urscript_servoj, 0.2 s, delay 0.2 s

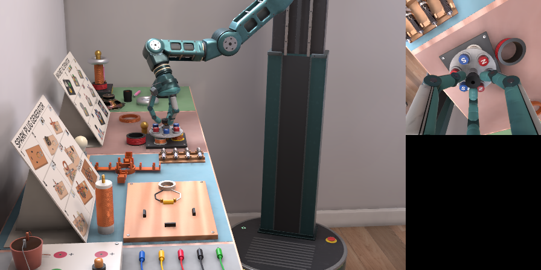R joints 56 44 51 39 -107 76, 411 -380 884, 0 0 -100, -57 -82 0, 30, tips 0 -25 152, 20 12 151, -19 11 151. Torso joints 720. Base. Camera 2236 278 1470, -91 -26 -31, -28 96 1
servoj([0.9841, 0.7597, 0.8818, 0.6724, -1.8607, 1.3204])
rq_move(203)
set_thumb([0.000, -0.025, 0.152])
set_index([0.020, 0.012, 0.151])
set_middle([-0.019, 0.011, 0.151])
set_torso([0.720])
set_base([0.000, 0.000, 0.0000])

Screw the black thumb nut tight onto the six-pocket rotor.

servoj([0.9938, 0.6658, 1.0641, 0.7057, -1.7252, 1.6308])
rq_move(226)
set_thumb([0.000, -0.018, 0.149])
set_index([0.009, 0.005, 0.147])
set_middle([-0.008, 0.005, 0.147])
set_base([0.000, 0.000, 0.0001])
